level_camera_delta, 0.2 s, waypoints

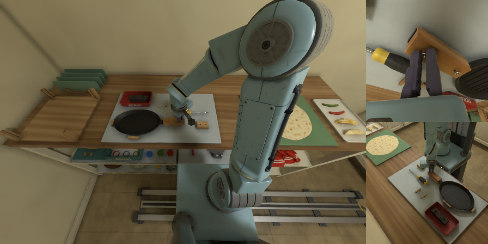R -16 518 363, -1 100 0, -67 0 -75, 8. Camera 590, 0 83 55, 100 0 0

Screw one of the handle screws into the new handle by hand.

R500500501499557499492
